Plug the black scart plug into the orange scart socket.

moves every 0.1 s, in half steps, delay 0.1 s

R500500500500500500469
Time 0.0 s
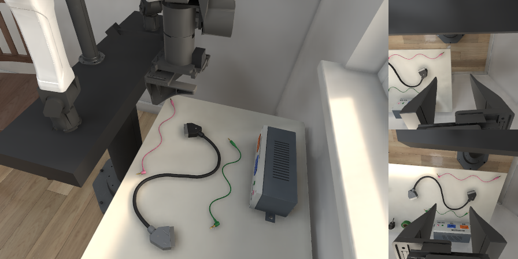C548 R487593362500600500527500596075 L496593435500600500527500596075

R513506506502506501500
R535514515502514504500
R563532528501522506500
R585554542503530507500
R591572551504534509500
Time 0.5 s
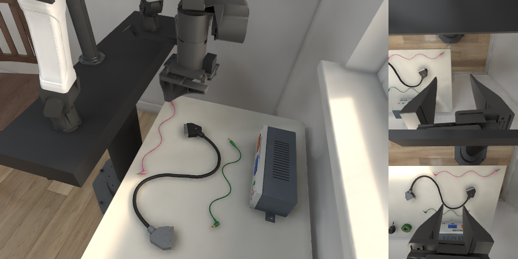C548 R495597366497600501536500593044 L496593435500600500527500596075

R588582556504536509500
R579590555502532508500
R568598553501530510500
R554602546499526509500
R540606537500522507500
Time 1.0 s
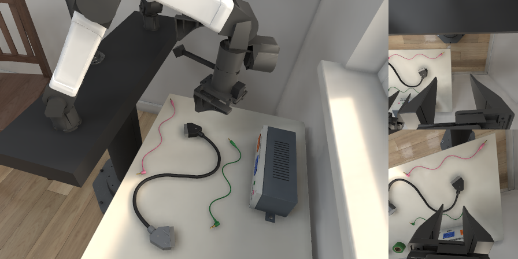C548 R513617378491599504560502580044 L496593435500600500527500596075

R526596526500514504500
R515580514501508503500
R506554509
hold
R498512503
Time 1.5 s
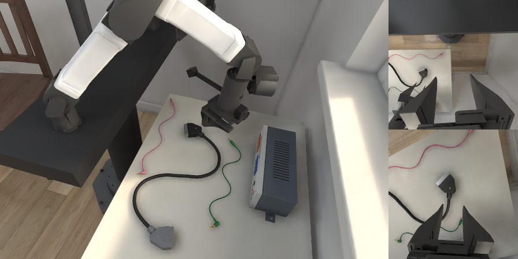C548 R519635382489599505567504574044 L496593435500600500527500596075

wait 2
R492514502501500503500
R482524498500498504500
R477538499498498506500
R478552498498496506500
R482560495
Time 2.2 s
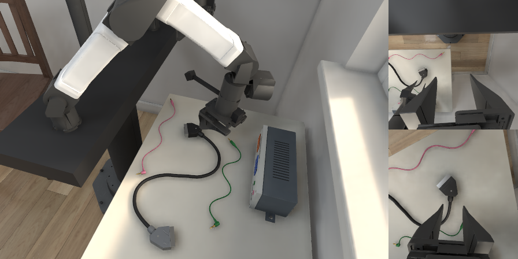C548 R516638382487599504566505574044 L496593435500600500527500596075

R485562498498498503500
R488552497
R492538495
R494522498
R494516498499498502460
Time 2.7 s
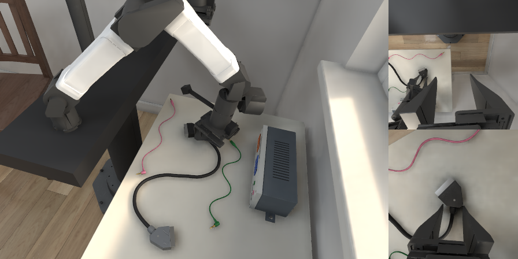C548 R514650381485599503566507575044 L496593435500600500527500596075

R493516500499498502460
R493516496499500502460
R488514493497500505477
hold
R488512493
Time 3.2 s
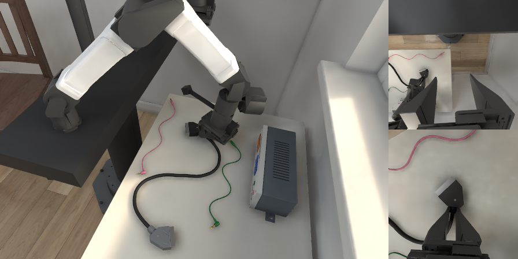C548 R515650382487599504565505575014 L496593435500600500527500596075

R488510493
R490504494
R492496495
R494482494
R500466496
R503464495
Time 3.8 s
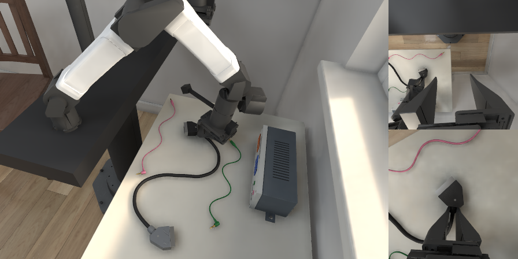C548 R513648381484599504565508575014 L496593435500600500527500596075

R506472499
hold
hold
R502484497
R494458494493494496500
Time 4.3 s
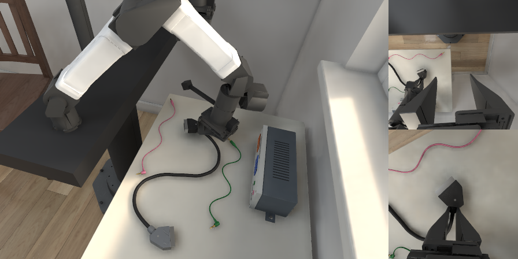C548 R513645381484599504565508575014 L496593435500600500527500596075

R485428493488486493500
R473396487486480489500
R461378487484474488500
R448370486484472488500
R438372486487470487500
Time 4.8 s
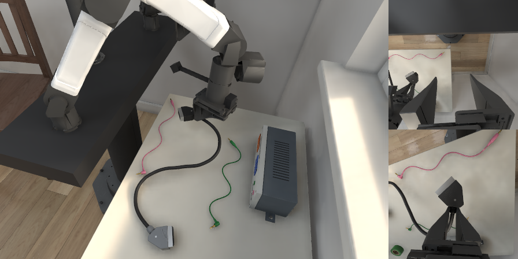C548 R509625379493599493555510583014 L496593435500600500527500596075

R426376486491468487500
R420382485494464487500
R411390486497458486500
R406398488501454487500
R409416487504450486500
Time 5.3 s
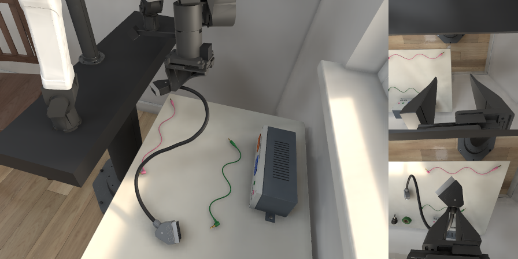C548 R492598376508599489530508595014 L496593435500600500527500596075

R416434487506448487500
R425452491507448488500
R435462494507448488500
R446470496507446488500
R453476499507444488500
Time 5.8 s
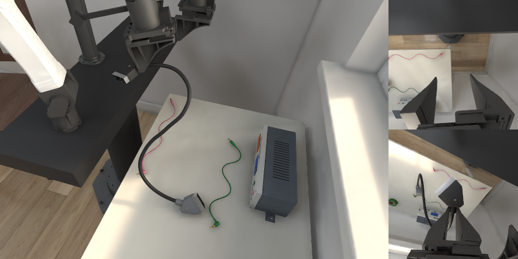C548 R474585374520598502489501599014 L496593435500600500527500596075

R461484501505444489500
R467490503503444488500
R474494500503446488500
R480496502502446485500
R485498505501446484500
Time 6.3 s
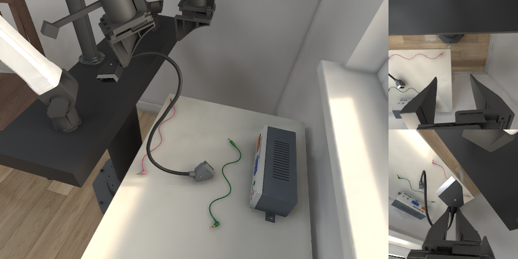C548 R465582375523596516447499585014 L496593435500600500527500596075

R491500504501446484500
R498500503498446485500
R501502506499446483500
R507502504497446482500
R511504505496446481500
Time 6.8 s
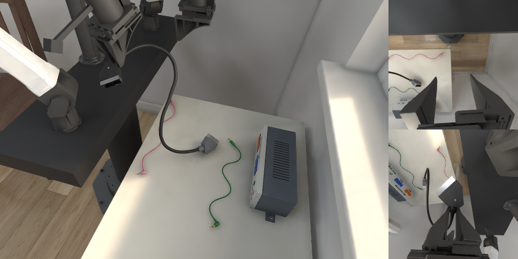C548 R462583375524593527416506554014 L496593435500600500527500596075

R518504505494448480500
R522506507494448480500
R527506505492446479500
R535508505490446479500
R543512503488446478500
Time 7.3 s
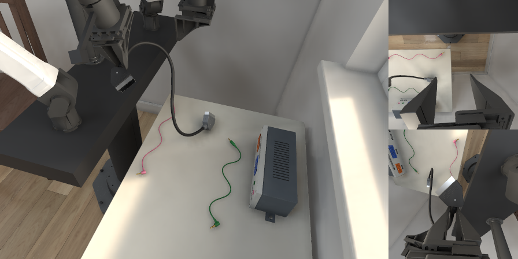C548 R465585376522593531403519513014 L496593435500600500527500596075

R549516501487448480500
R560528495483450482500
R572542487477454483500
R583562470473458487500
R587580453469466492500
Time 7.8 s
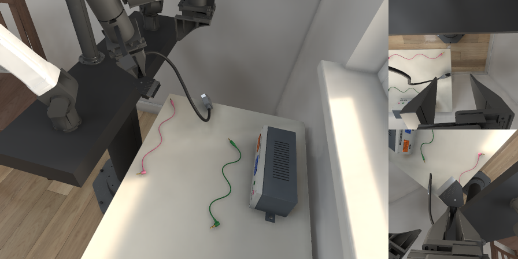C548 R477593374520595525408527471014 L496593435500600500527500596075

R580594437468480499500
R567602431469492504500
R545608425473502509500
R526610422475508513500
R504612419477514514500
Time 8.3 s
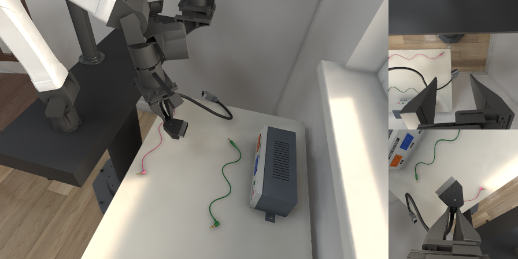C548 R492617359514599503411514456014 L496593435500600500527500596075

R492610426479516515500
R485608441485514512500
R488600459490510508500
R492578479
R498556489
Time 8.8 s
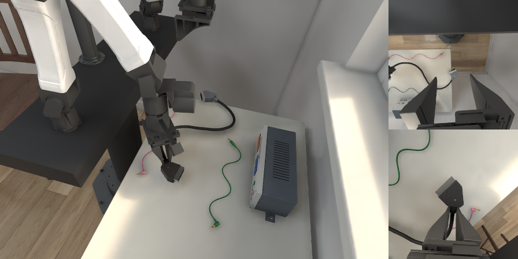C548 R490642345504599490407500464014 L496593435500600500527500596075

R500540493
R499534494
R498528496
R499522494
hold
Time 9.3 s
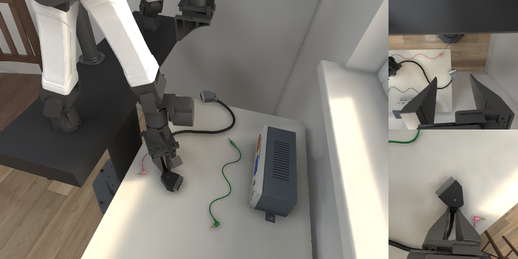C548 R489651345504599489407500464014 L496593435500600500527500596075

R497510498
R494510498
hold
R500500500500500500500
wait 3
R500502500500500500530
hold
hold
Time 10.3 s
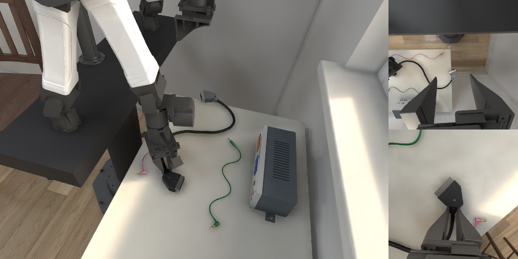C548 R490651345505599489407501463027 L496593435500600500527500596075

hold
R489500498
R487484499498502506500
R484460499498506506526
R486434491500528496500
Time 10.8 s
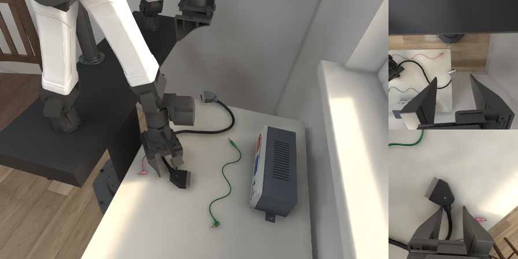C548 R490649345505599489407501464044 L496593435500600500527500596075

R493420481502554482500
R495432478504576474500
R493454477508588472500
R487474483514592471500
R489482488515592469500
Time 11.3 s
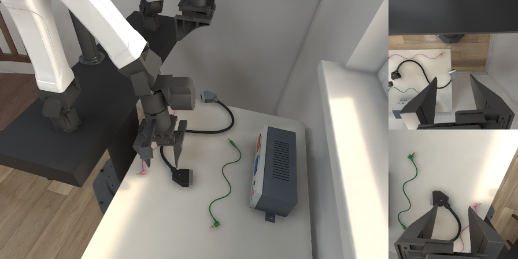C548 R488635341514598488403516516070 L496593435500600500527500596075

R493488493516592467500
R495494497519592467500
R498498499523590467500
R503502502526590467500
R508504505527590465500
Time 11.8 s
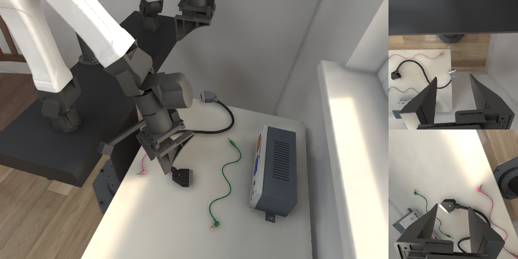C548 R486633339531594486448529580070 L496593435500600500527500596075

R513508506530588464500
R516512505530582464500
R517516504529576466500
R516520505524562473500
R514526504521548478500
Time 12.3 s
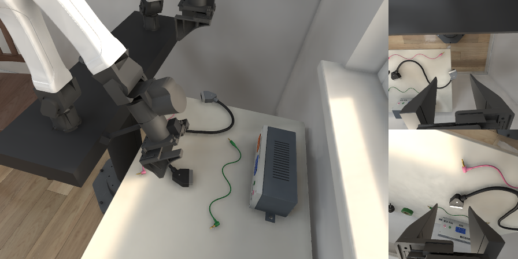C548 R490636340545587481517512598070 L496593435500600500527500596075

R508522503513528487500
R502514501506514494500
R499504502
hold
hold
R504502500501494498500
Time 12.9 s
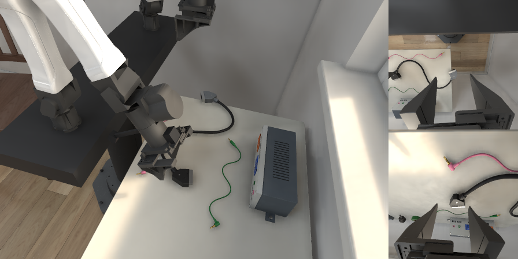C548 R491639341549585480534503594070 L496593435500600500527500596075

R513504499501484498500
R520504498502474497500
R528502497502468494500
R535502496501464491500
R540504497501462491500
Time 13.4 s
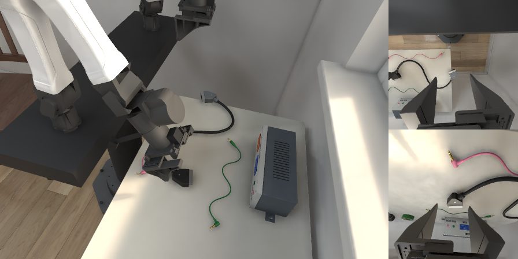C548 R494640341553584488520501598070 L496593435500600500527500596075

R537516497500468493500
R534530498500478496500
R526540500
R520542498501496498500
R511534498
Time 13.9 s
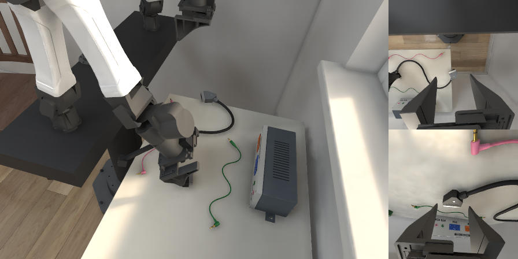C548 R502645341557582501498500600070 L496593435500600500527500596075

R507526500
R506514502
hold
hold
R501504503500498500460
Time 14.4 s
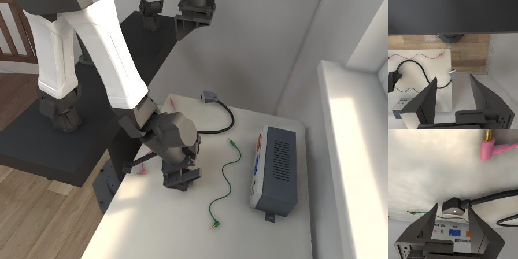C548 R503650341558581501498500600070 L496593435500600500527500596075

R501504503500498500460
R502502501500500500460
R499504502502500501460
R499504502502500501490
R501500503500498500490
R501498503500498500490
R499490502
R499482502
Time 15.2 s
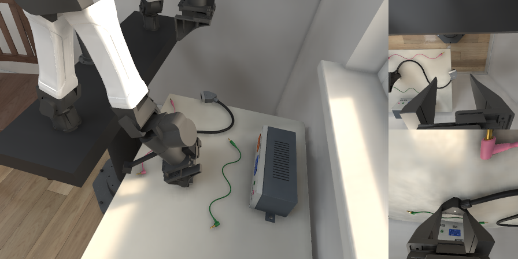C548 R503650341558581501498500600046 L496593435500600500527500596075

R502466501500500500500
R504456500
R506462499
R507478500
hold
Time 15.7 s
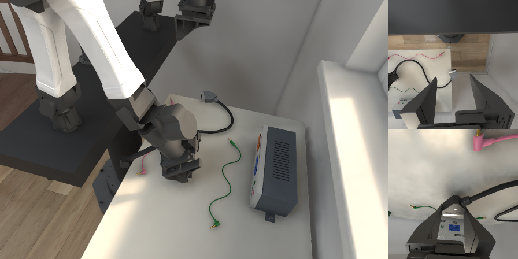C548 R503644341557582501498500600048 L496593435500600500527500596075

R506492499499500497490
R508492498499500497490
R507494500499498497490
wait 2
R507508500
R507524500
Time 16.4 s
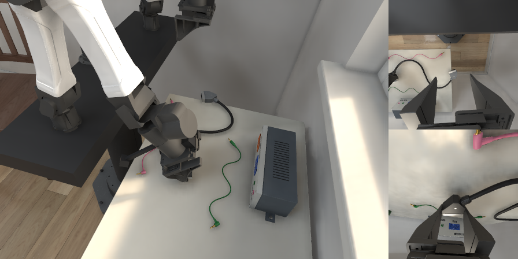C548 R503643341557582502498499600047 L496593435500600500527500596075

R506536499
R503538499500500500513
R502526501
R499516502
hold
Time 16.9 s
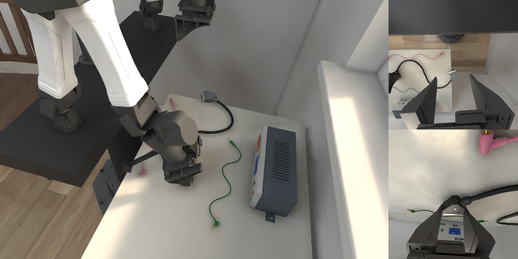C548 R504649341558581501498500600047 L496593435500600500527500596075

hold
hold
hold
R494508501499498494500
R491508504500498488500
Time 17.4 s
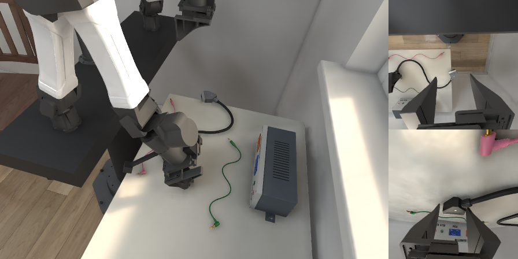C548 R504650341558581501498500600060 L496593435500600500527500596075

R491506506502498489500
hold
R491506506502500501500
hold
R490506501501500503460
